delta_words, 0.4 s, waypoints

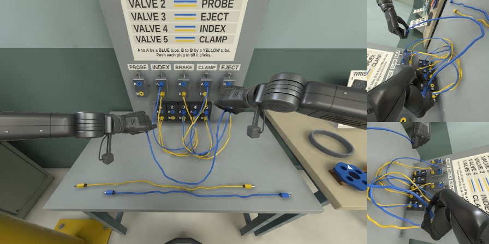R 168 302 416, 22 80 56, -87 -10 48, 3, tips 18 34 106, 18 59 107, 6 45 63, -10 43 56, -22 42 51. L -156 393 398, -2 79 61, -96 15 -22, 2, tips 19 -35 106, 18 -59 108, 6 -45 63, -10 -43 55, -22 -42 50. Base. Head 0 38. Camera 561, 0 66 75, 100 0 0

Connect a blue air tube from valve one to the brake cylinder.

R left 101 up 15 away 25 ccw 15 tipleft 3 close 3t502519489i504481487m500500500r500500500l500500500 L right 21 down 9 away 47 cw 15 tipright 3 close 2t501482489i504518489m500500500r500500500l501501500
